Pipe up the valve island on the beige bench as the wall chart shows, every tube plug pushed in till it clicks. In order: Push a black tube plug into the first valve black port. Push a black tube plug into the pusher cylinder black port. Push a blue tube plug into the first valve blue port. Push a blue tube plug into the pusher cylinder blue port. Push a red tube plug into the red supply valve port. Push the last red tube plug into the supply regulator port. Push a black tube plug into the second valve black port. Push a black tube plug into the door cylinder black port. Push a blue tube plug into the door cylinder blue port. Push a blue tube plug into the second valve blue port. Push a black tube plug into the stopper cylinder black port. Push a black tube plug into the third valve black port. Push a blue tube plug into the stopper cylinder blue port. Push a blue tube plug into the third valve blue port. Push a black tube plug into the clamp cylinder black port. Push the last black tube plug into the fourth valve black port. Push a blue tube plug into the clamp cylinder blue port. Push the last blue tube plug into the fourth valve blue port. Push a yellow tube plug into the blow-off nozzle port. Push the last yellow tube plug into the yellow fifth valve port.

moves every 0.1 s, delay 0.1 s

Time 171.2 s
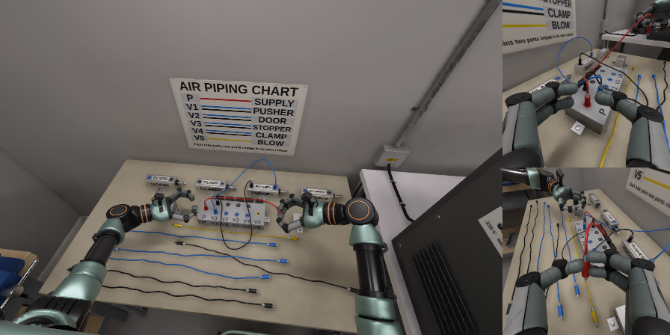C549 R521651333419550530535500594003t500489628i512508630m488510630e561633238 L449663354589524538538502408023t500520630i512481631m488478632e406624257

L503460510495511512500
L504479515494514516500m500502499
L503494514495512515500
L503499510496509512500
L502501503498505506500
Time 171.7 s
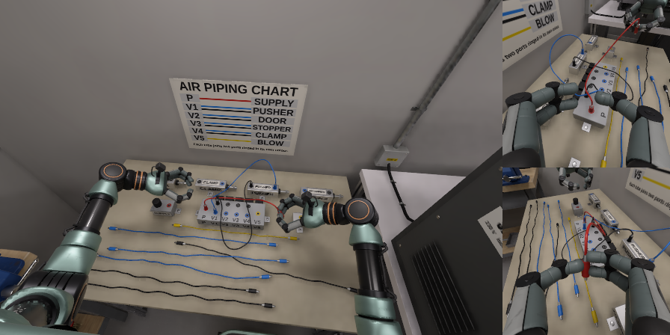C549 R521651333419550530535500594003t500489628i512508630m488510630e560633237 L450653359586549516519500402021t500520630i512482631m488482630e407619270

hold
L500499498500500501500
hold
hold
hold
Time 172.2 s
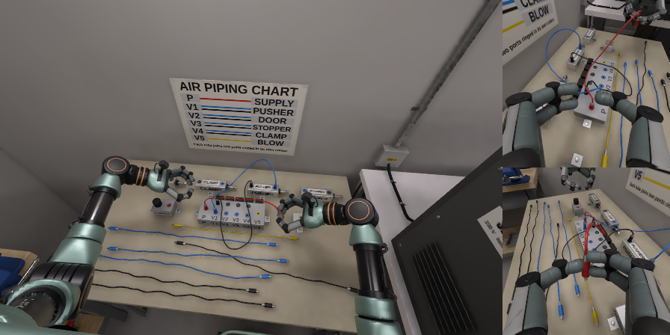C549 R521651333419550530535500594003t500489628i512508630m488510630e561633237 L450653360585551515517500401021t500520630i512482631m488482630e408618272

hold
B500502502
B500511510
B500524521
B500537533
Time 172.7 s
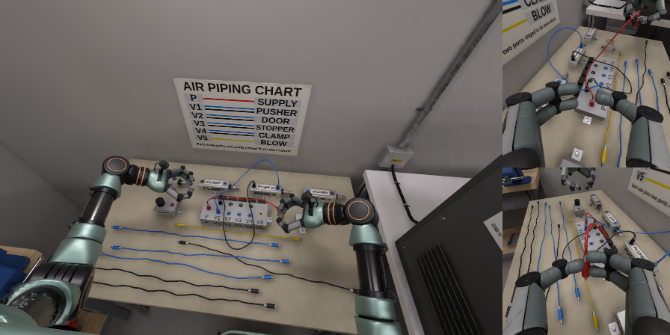C549 R519651333419550530535500594003t500489628i512508630m488510630e558633238 L448652360584551515517500402021t500520630i512482631m488482630e404619272

B500548543
B499556551
B499559553
B499559553
B499555550
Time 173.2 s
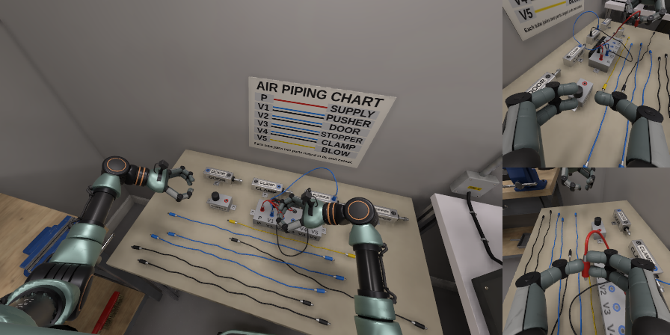C549 R521651333419550530535500594003t500489628i512508630m488510630e565633235 L450653360585551515517500401021t500520630i512482631m488482630e413618273

B499549545
B499538535
B499527525
B500513513
hold
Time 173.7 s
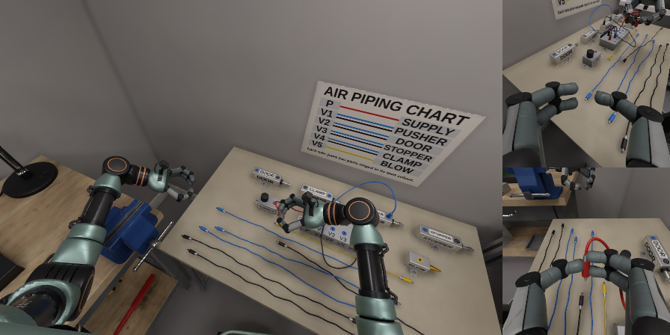C549 R522651333419551530535500594003t500489628i512508630m488510630e564633237 L451653360585550515517500401021t500520630i512482631m488482630e410619272

hold
hold
hold
hold
hold
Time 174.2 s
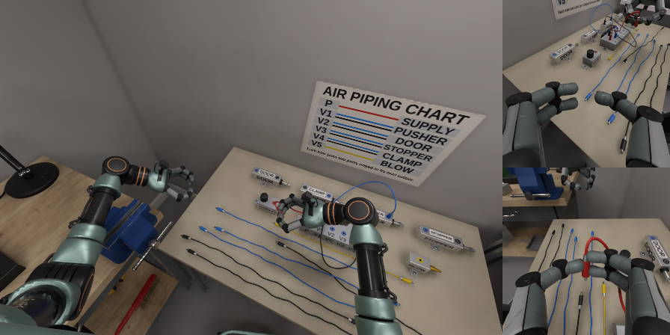C549 R521651333419550530535500594003t500489628i512508630m488510630e561633237 L450653360585551515517500402021t500520630i512482631m488482630e408618272

hold
hold
hold
hold
R500498510501505503500
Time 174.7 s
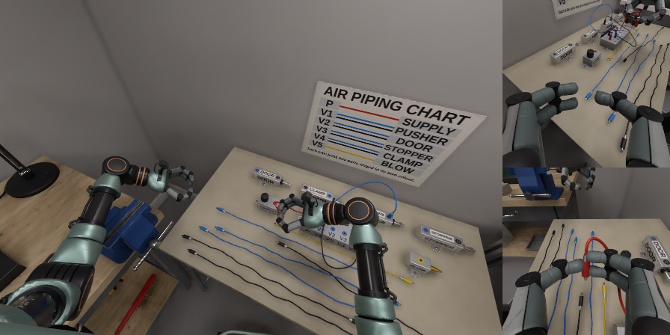C549 R520651333419550530535500594003t500489628i512508630m488510630e560633237 L450653360585551515517500402021t500520630i512482631m488482630e407618272

R500497523503511507500 L500498499
R500497536506517510500 L500497499
R501500547508522513500 L501496499
R500510550509523513500 L501496499
R500522545509522511500 L500497499
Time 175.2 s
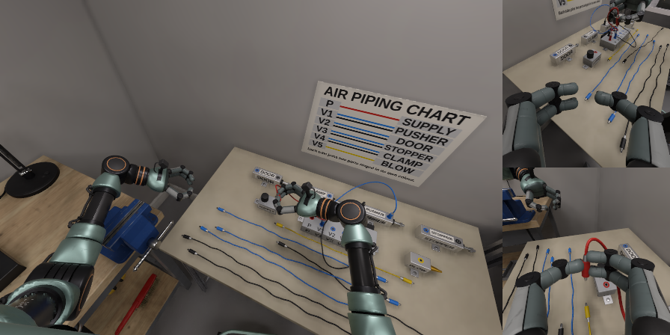C549 R520652355426530560563500578003t500489628i512508630m488510630e557633241 L450652360585551515517500402021t500520630i512482631m488482630e407618272

R500534529507516507500 L500497499
R500541515504509503500 L500497498
R501536505 L501497498
R501525501 L501497499
R501513499500501500500
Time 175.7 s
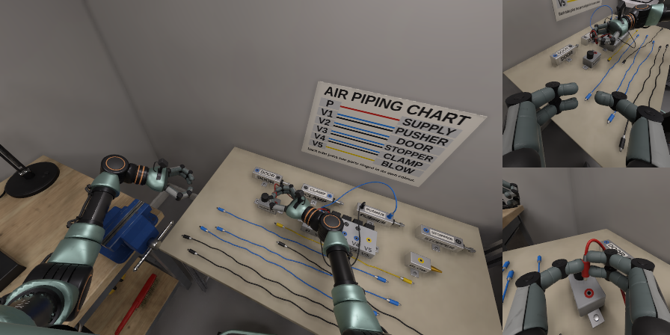C549 R521670364434521572574500568003t500489628i512508630m488510630e555631247 L450651360585551515517500402021t500520630i512482631m488482630e407618272

R501504499
hold
hold
R501505500
R502512502
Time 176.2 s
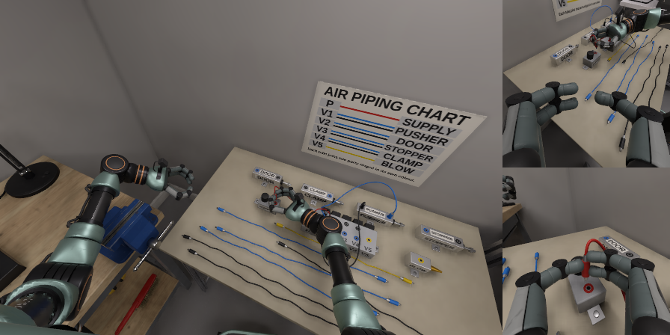C549 R521673365434521573574500567003t500489628i512508630m488510630e555631248 L450651360585551515517500402021t500520630i512482631m488482630e407618272

R502511501
R501508500
R500505499
R501504498
R502503496
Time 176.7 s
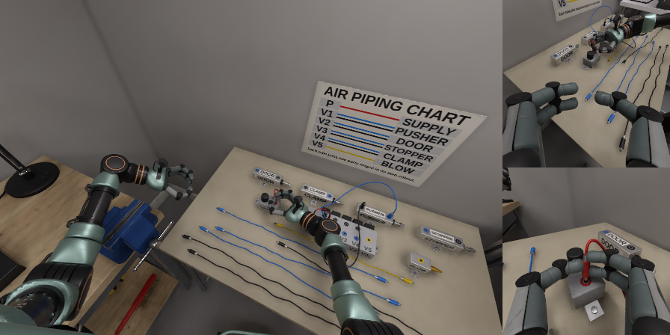C549 R521677365434521573574500567003t500489628i512508630m488510630e556631250 L450651360585551515517500402021t500520630i512482631m488482630e407618272

R504503493
R505504491
R505504491i500486492
R504504492
R503504494t500517488m500483490
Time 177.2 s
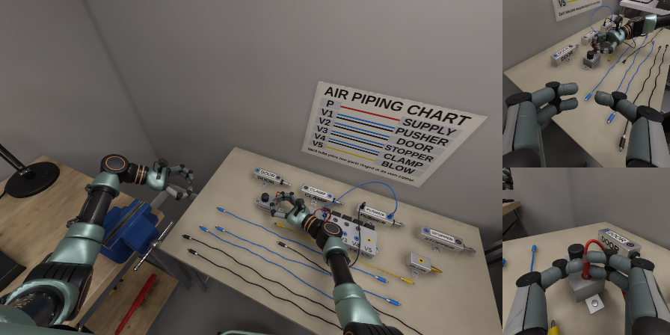C549 R523677363434520573574500567004t500488630i512508630m488510632e557631248 L450651360585551515517500401021t500520630i512482631m488482630e407618272

hold
hold
R502506495
R502507495
R502509495
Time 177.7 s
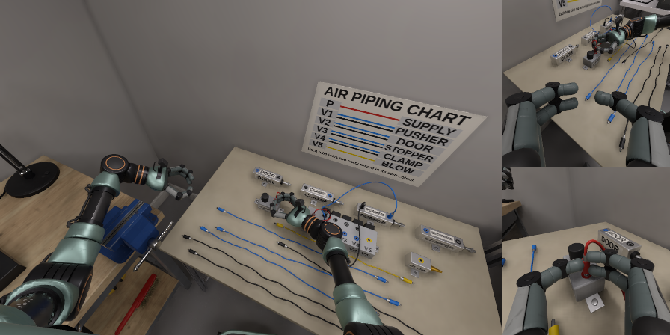C549 R523678363434520573574500567004t500489630i512508630m488510633e557631249 L450651360585551515517500401021t500520630i512482631m488482630e407618272

R502510495t500518487i500485492
R502510495
R501510496
hold
R501507496
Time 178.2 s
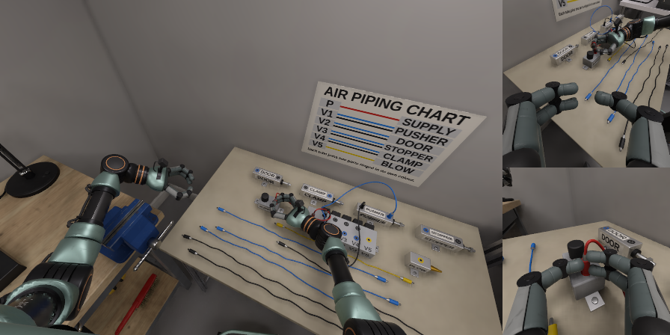C549 R522679363434520573574499567003t500489630i512508631m488510633e557631250 L450651360585551515517500402021t500520630i512482631m488482630e407618272

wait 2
Ri500485491m500483489
Rt500512491i500491494m500488492
Rt500501497i500502498m500500496
Rt500493499i500510500m500507498
Rt500491499i500511500m500509498
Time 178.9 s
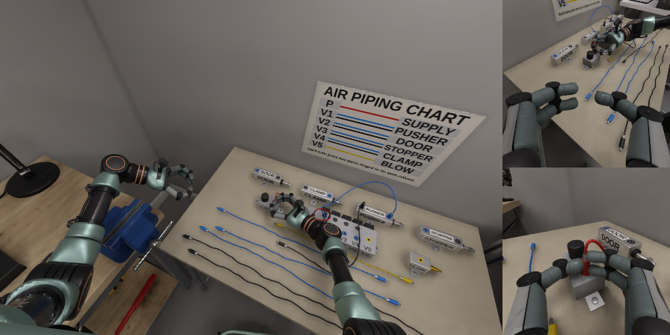C549 R522679364434520573574499567005t500488629i512509630m488511631e557631251 L450651360585551515517500402021t500520630i512482631m488482630e407618272

Rt500491501i500510501m500509500
Rt500496501i500505501m500509501
Ri500501500m500508501
R505504496t500501500m500508502
R511498490i500499500m500508503
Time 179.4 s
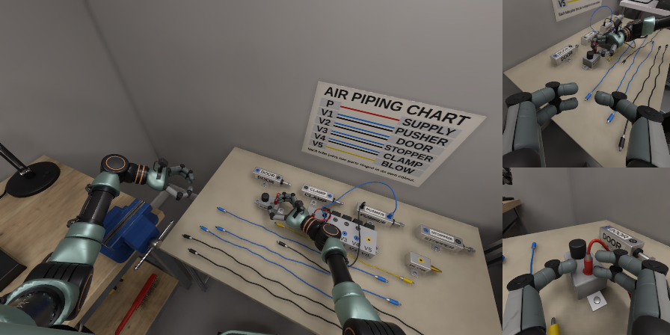C549 R522680363434520573574499567022t500479630i512519631m488517629e557631250 L450651360585551515517500402021t500520630i512482631m488482630e407618273

R517489482
R518470480
R517456480m500499500
R510466486503500502500m500496499
R504485493505501505500m500495499
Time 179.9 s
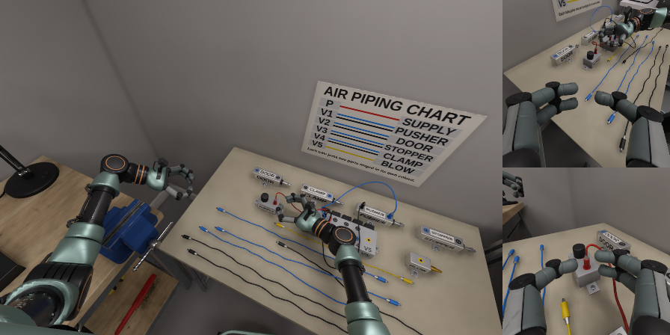C549 R530667354435521573574500567024t500480630i512519631m488523631e561634235 L450650360585551515517500401021t500520630i512482631m488482630e407618272

R505496488502505503500
R511498475498509499500
R522489464496511497500
R534479460496511497500
R544479462497511498500
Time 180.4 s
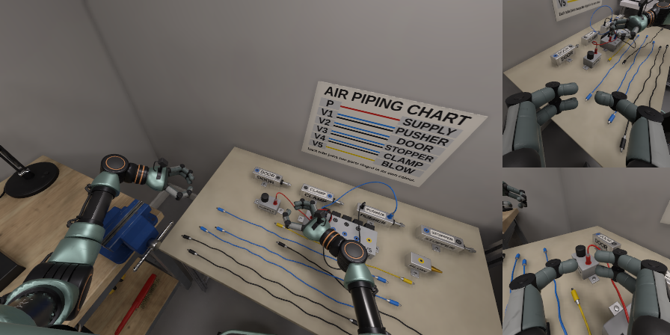C549 R538662342445522581583500556021t500480630i512519631m488519631e564633214 L450651360585551515517500401021t500520630i512482631m488482630e407618272

R549486467499512499500
R549493473501512500500
R546497478502511501500
R537499483502509501500
R527500488502506501500
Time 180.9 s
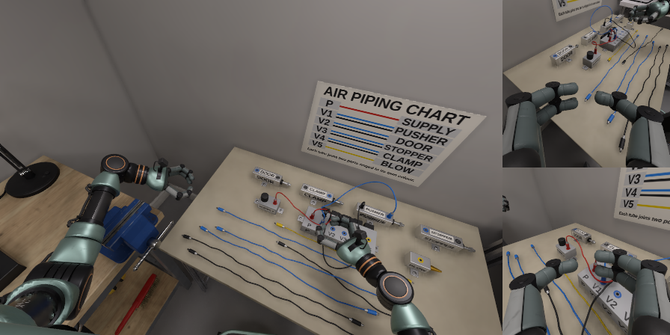C549 R563657327463524590592500538021t500480630i512519631m488519631e585623196 L450651360585551515517500401021t500520630i512482631m488482630e407618272

R516500493501504500500
hold
hold
hold
R491502507500502500500
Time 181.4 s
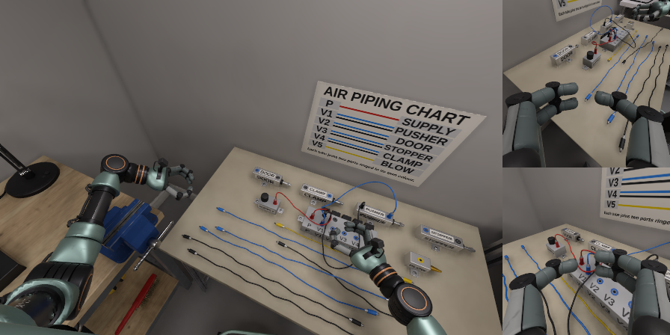C549 R569657325467523592594500534021t500480630i512519631m488519631e589621195 L450651360585551515517500402021t500520630i512482631m488482630e407618272

R484507515500504500500
R483515518501507500500
R486522518502509501500
R490522516502507501500
R495518513
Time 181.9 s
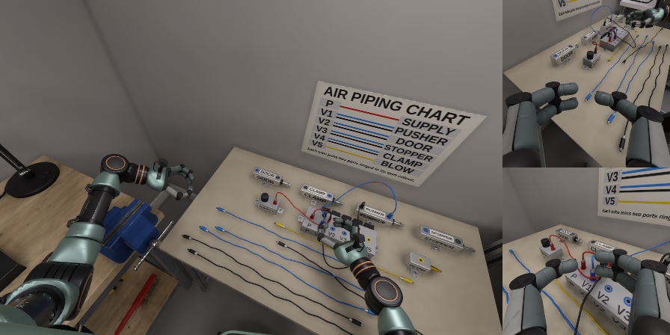C549 R562664334477520595597500523021t500480630i512519631m488519631e568630203 L450651360585551515517500402021t500520630i512482631m488482630e407618272

R499510507
R501503501
hold
hold
hold
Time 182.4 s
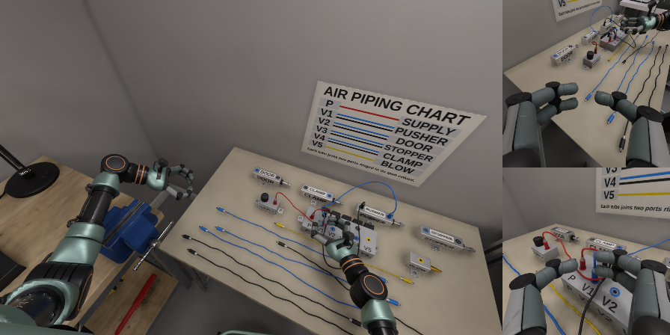C549 R561668336478520596597500522021t500480630i512519631m488519631e567631206 L450651360585551515517500402021t500520630i512482631m488482630e407618272

hold
hold
R501500499
hold
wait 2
R499501505
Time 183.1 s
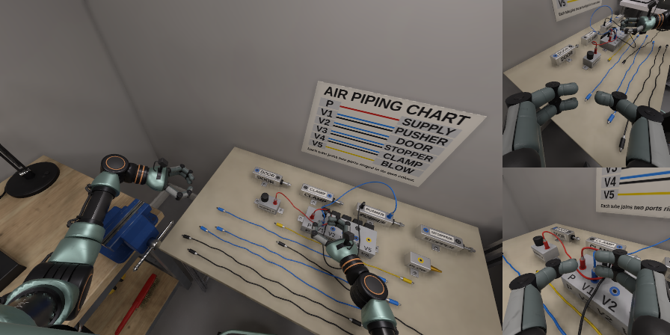C549 R561668336478520595597500522021t500480630i512519631m488519631e567631206 L450651360585551515517500402021t500520630i512482631m488482630e407618272

R497502510499500499500
R497502511
R498502509
R499503504
R500504500
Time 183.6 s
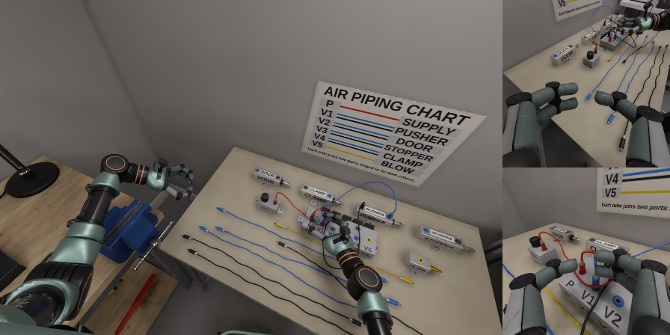C549 R560670341478521595597500522021t500480630i512519631m488519630e565632210 L450651360585551515517500402021t500520630i512482631m488482630e407618272

R500505499
R500506499m500500501
R501507499
R501506500
R501507499
